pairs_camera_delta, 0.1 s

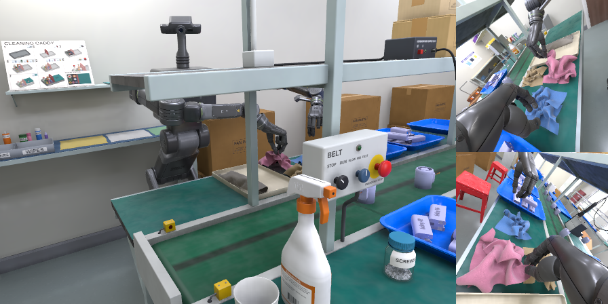R 213 -6 1336, 15 95 28, 98 -19 11, 0, tips 15 39 125, 25 51 126, 7 51 126, -10 43 56, -22 42 51. L 405 -90 1514, 0 99 14, 32 -13 94, 18, tips 15 -30 124, 24 -63 125, 7 -64 125, -10 -40 66, -21 -39 59. Base. Camera 461, -5 -96 -27

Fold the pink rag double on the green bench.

R: position x=-5 y=-30 z=-4 rotation rx=+1.0 ry=+0.5 rz=-4.0 thumb thumb_x=+2 thumb_y=+22 thumb_z=-8 index index_x=-3 index_y=-10 index_z=-4 middle middle_x=-1 middle_y=-9 middle_z=-5 ring ring_x=+0 ring_y=+0 ring_z=+0 little little_x=+0 little_y=+0 little_z=+0 | L: position x=+0 y=+0 z=+0 thumb thumb_x=+0 thumb_y=+0 thumb_z=+0 index index_x=+0 index_y=+0 index_z=-1 middle middle_x=+0 middle_y=-1 middle_z=+0 ring ring_x=+0 ring_y=+0 ring_z=+0 little little_x=+0 little_y=-1 little_z=+0 | base forward=+0 left=+0 turn_left=+0.0
